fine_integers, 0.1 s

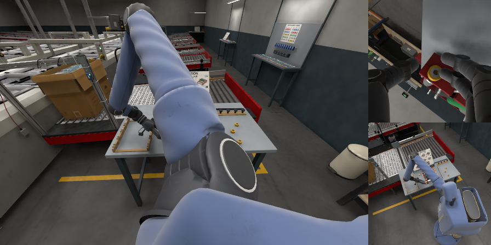R 355 -648 60, -81 6 -58, 33 -78 -53, 37, tips 0 -31 177, 15 29 178, -15 29 178. Base. Head -74 37. Camera 80 -92 653, 22 -77 -60, -96 -28 0
35469,-64823,6037,-23909,-7957,11920,3706,0,-3063,17664,1517,2859,17798,-1517,2928,17829,0,0,0,-12883,6398

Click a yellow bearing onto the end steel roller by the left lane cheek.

34798,-64176,6388,-23145,-6708,11872,3730,0,-3062,17670,1517,2822,17789,-1517,2980,17828,-5,-3,3,-12872,6400
